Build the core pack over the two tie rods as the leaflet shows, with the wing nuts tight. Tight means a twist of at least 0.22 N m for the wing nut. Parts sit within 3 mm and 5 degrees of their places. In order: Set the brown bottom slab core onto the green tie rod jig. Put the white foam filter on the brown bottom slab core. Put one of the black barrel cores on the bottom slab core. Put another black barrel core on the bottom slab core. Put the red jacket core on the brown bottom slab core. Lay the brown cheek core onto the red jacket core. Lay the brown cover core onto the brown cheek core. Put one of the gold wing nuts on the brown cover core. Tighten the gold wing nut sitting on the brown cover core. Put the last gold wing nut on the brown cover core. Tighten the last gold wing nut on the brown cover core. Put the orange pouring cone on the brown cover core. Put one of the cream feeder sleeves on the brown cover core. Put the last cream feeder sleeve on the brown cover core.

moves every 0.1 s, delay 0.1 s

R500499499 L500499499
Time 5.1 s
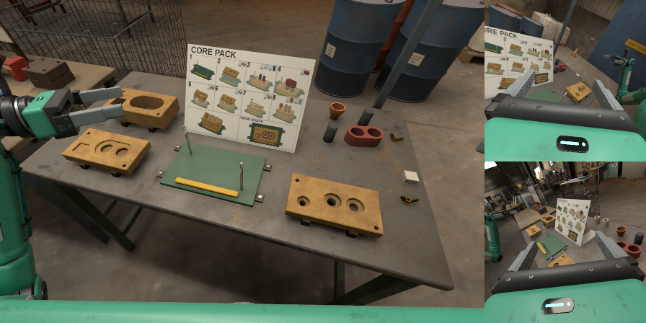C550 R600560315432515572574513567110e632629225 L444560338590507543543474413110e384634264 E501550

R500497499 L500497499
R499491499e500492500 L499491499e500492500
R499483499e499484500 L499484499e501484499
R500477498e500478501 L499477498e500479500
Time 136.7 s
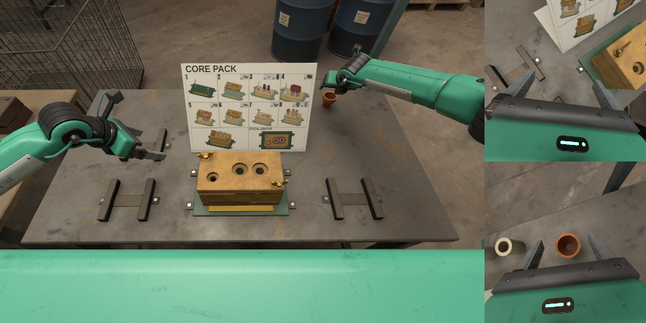C557 R593646429509580560599499486085e621569314 L436626345539582541572500431110e350594256 E500557

hold
R500512499500500500497
R500525499
R501527498500500500492
R501521499
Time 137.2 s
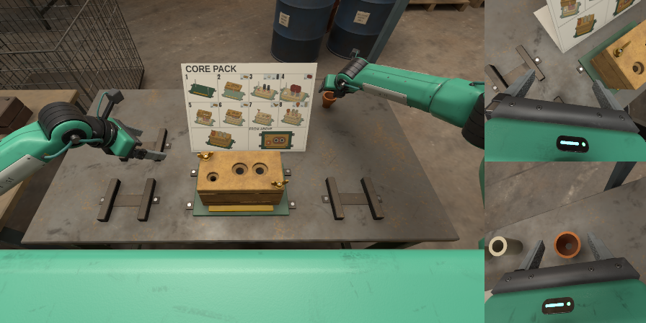C557 R593652429509580560599499486082e619572315 L436626345539582541572500431110e350594257 E500557

R500512498
hold
hold
R500499499500500500476
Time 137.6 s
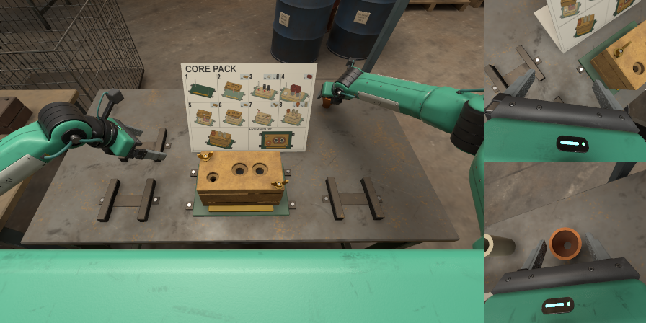C557 R593658429509580560599499486074e618576315 L436626345539582541572500431110e350594256 E500557

hold
hold
R500499498500500500494
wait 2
R500487496e503491500
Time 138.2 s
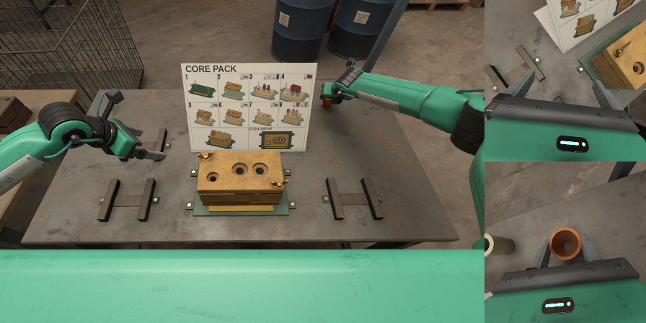C557 R593658429509580560599499486054e618576315 L436626345539582541572500431110e350594256 E500557

R498476490500499500500
R495471475500497500500
R492473459500494500500
R491475452500493500500
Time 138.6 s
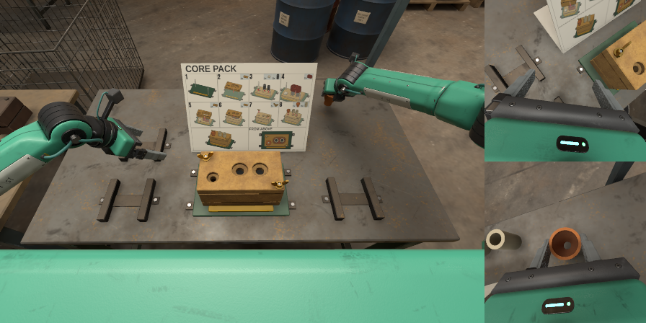C557 R592650423508580560599499488054e624570312 L437626345539582541572500431110e350594256 E500557

R490476450500494500500e532484472
R489476450500494500500e529485472
R489477451500493500500e526487472
R489478451499493501500e523488473
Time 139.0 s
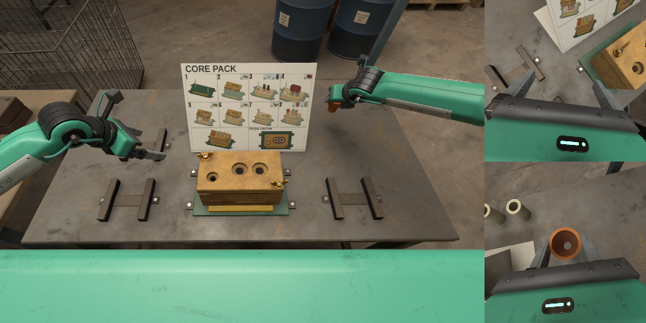C557 R587639403502579561600499498054e639563299 L436626345539582541572500431110e350594257 E500557

R489477450499494501500e521491472
R487478450499494500500e518493474
R484478450500493500500e515490477
R478481452500492500500
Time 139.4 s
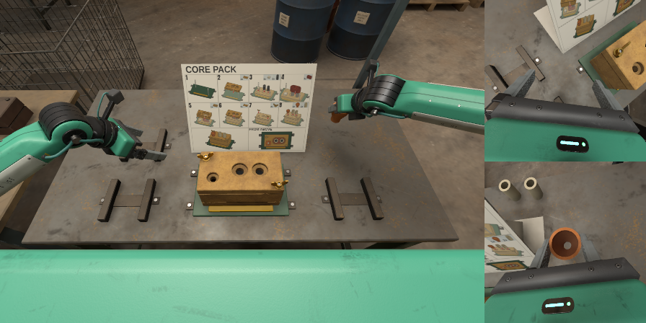C557 R582630381496580560600499507054e649559286 L436626345539582541572500431110e350594257 E500557

R473482456500492500500
R467485460499493500500
R460488462499493500500
R454492467500492500500e489500519
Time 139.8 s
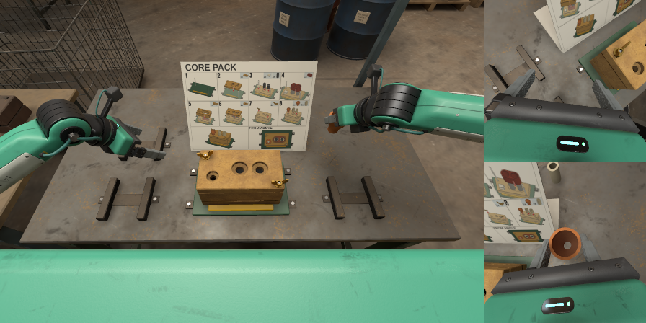C557 R571621362489580560598499518054e653555280 L436624345539582541572500431110e350594257 E500557

R450495472500492500500e482501529
R448497476500493500500e477501536
R448499479500494500500e470505540
R448499480500494500500e468507540
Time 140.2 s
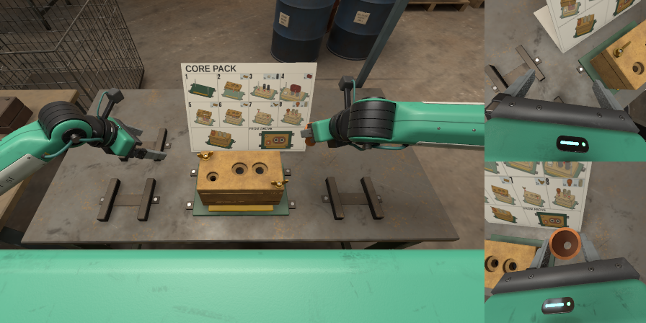C557 R549620350483580558596499529054e646557292 L436626345539582541572500431110e350594257 E500557

R448499480500493501500e465507538
R448498480500493501500e459506538
R448499479500493500500e454505538
R448500479500493500500e451507535
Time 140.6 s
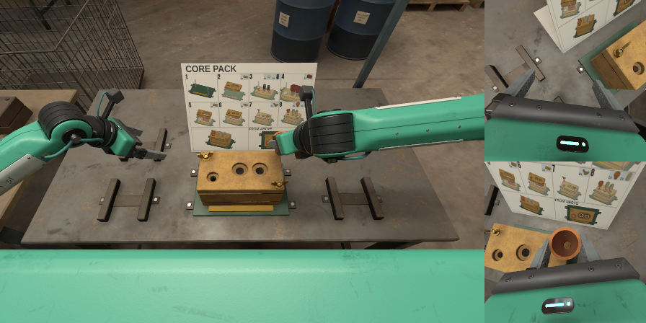C557 R526620341477580556592499538054e630560309 L436626345539582541572500431110e350594257 E500557

R449499480500494500500e450509531
R449499480500494501500e448509527
R448499480500493501500e445506524
R450499480500493500500e446506520
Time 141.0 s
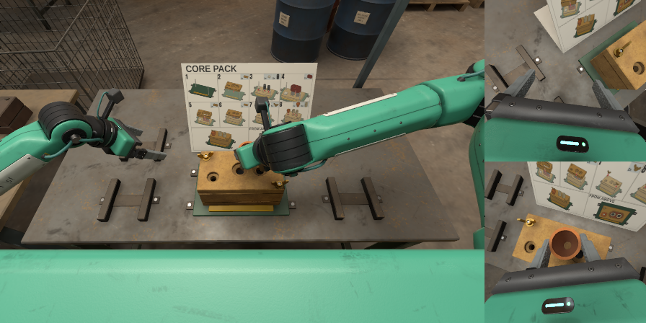C557 R503620333472580553588499547054e608563324 L437626345539582541572500431110e351594257 E500557

R453500481500494500500e450506516
R466505486500496501500
R481509491500497501500
R494506495
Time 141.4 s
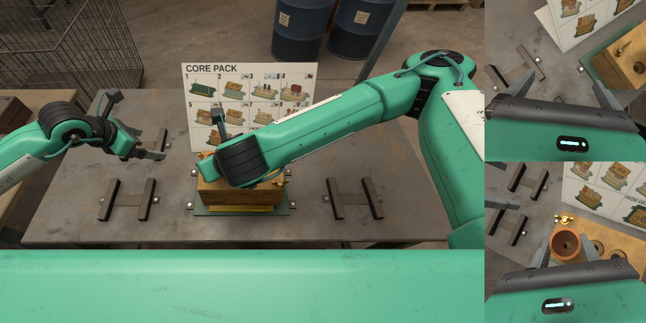C557 R483621325468580551584499554054e587566331 L437626345539582541572500431110e351594257 E500557

R500501498
hold
hold
R501505499
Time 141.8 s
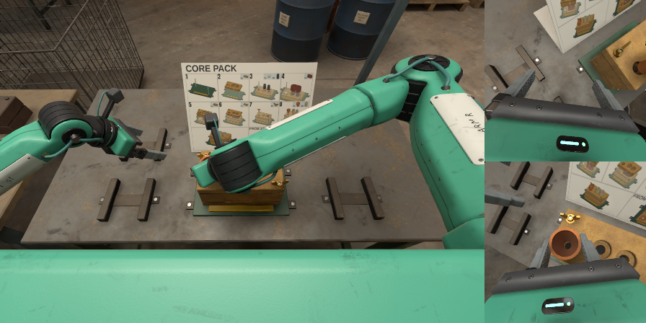C557 R480623324466580550583500556054e584567331 L437625345539582541572500431110e351594257 E500557

R502511500
R502512500
R501510499
R501506498
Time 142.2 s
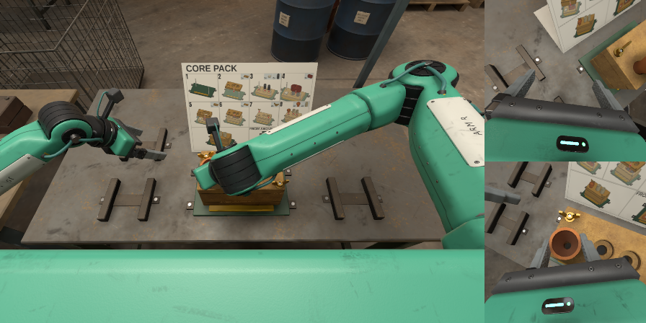C557 R481627325467580550583500556054e585570330 L437626345539582541572500431110e351594257 E500557

hold
hold
R501500499500500500520
hold
